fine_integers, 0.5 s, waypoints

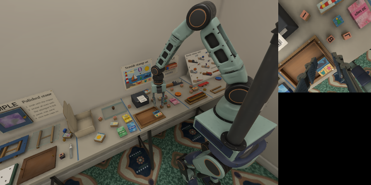R 405 192 888, 0 1 -100, -39 -92 -1, 44. Base. Camera -219 574 1519, 76 -29 -58, -42 -90 -11
40458,19248,88818,-30749,6163,10,4403,0,0,0

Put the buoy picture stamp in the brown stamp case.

43977,13408,89354,-26671,16562,22,3810,-6,7,0
